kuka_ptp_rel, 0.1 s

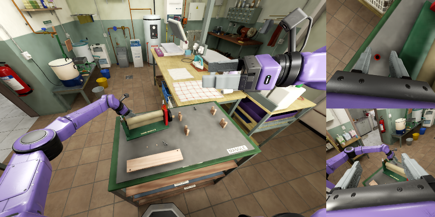R joints 146 84 77 127 124 52 -24, 401 -149 1369, 46 85 -25, 87 -48 -5, 94. L joints 85 33 79 56 99 59 -57, 703 191 918, 31 -43 -85, -81 -58 0, 44. Torso joints 782. Base. Camera 132 -5 1502, 72 -4 -69, -6 -100 0

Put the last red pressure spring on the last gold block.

L: PTP_REL {A1 -1.15, A2 -0.92, A3 0.30, A4 -1.79, A5 0.48, A6 -0.42, A7 -1.14}
